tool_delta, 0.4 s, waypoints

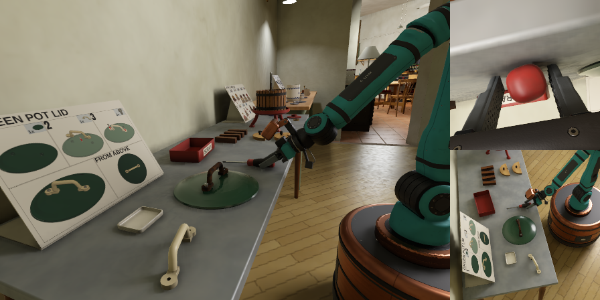R 131 304 836, -76 58 29, -35 0 -94, 50. Camera 319, -1 28 96, 100 5 0

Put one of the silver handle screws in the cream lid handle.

R448500464500501500499
